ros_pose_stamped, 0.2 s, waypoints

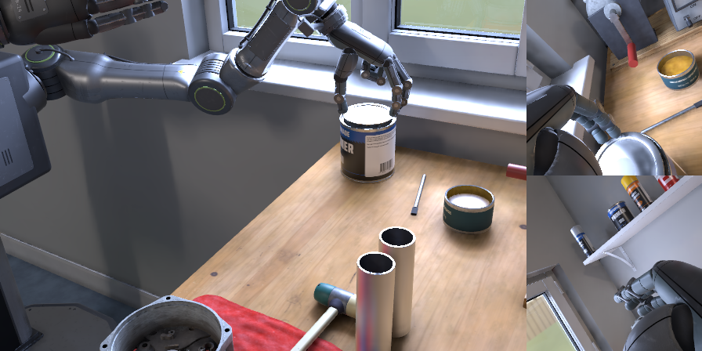R 709 -28 1352, 7 98 -18, 93 0 36, 114, tips 18 -13 147, 25 124 148, 5 125 149, -15 125 145, -33 123 122. L 864 387 1042, 0 0 -100, -94 -34 0, 79, tips 17 -8 148, 28 -104 150, 7 -107 149, -12 -51 67, -26 -50 60. Camera 1302 -610 1503, -50 72 -48, 84 54 -7
right_pose: {position: {x: 0.7090, y: -0.0276, z: 1.3522}, orientation: {x: -0.454, y: -0.618, z: -0.544, w: 0.340}}
right_gripper: {position: 0.1142}
right_thumb: {thumb_x: 0.0178, thumb_y: -0.0127, thumb_z: 0.1470}
right_index: {index_x: 0.0251, index_y: 0.1241, index_z: 0.1484}
right_middle: {middle_x: 0.0047, middle_y: 0.1246, middle_z: 0.1491}
right_ring: {ring_x: -0.0149, ring_y: 0.1251, ring_z: 0.1447}
right_little: {little_x: -0.0334, little_y: 0.1230, little_z: 0.1224}
left_pose: {position: {x: 0.8644, y: 0.3874, z: 1.0421}, orientation: {x: -0.819, y: 0.573, z: 0.001, w: 0.002}}
left_gripper: {position: 0.0793}
left_thumb: {thumb_x: 0.0174, thumb_y: -0.0083, thumb_z: 0.1484}
left_index: {index_x: 0.0279, index_y: -0.1035, index_z: 0.1499}
left_middle: {middle_x: 0.0073, middle_y: -0.1073, middle_z: 0.1493}
left_ring: {ring_x: -0.0123, ring_y: -0.0505, ring_z: 0.0669}
left_little: {little_x: -0.0262, little_y: -0.0502, little_z: 0.0604}

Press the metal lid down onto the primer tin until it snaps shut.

right_pose: {position: {x: 0.7085, y: -0.0280, z: 1.3525}, orientation: {x: -0.453, y: -0.618, z: -0.545, w: 0.340}}
left_pose: {position: {x: 0.8640, y: 0.3871, z: 1.0338}, orientation: {x: -0.819, y: 0.574, z: 0.002, w: 0.001}}
left_gripper: {position: 0.0643}
left_thumb: {thumb_x: 0.0189, thumb_y: -0.0321, thumb_z: 0.1464}
left_index: {index_x: 0.0270, index_y: -0.0963, index_z: 0.1500}
left_middle: {middle_x: 0.0072, middle_y: -0.0927, middle_z: 0.1471}
left_ring: {ring_x: -0.0126, ring_y: -0.0509, ring_z: 0.0669}
left_little: {little_x: -0.0255, little_y: -0.0498, little_z: 0.0604}
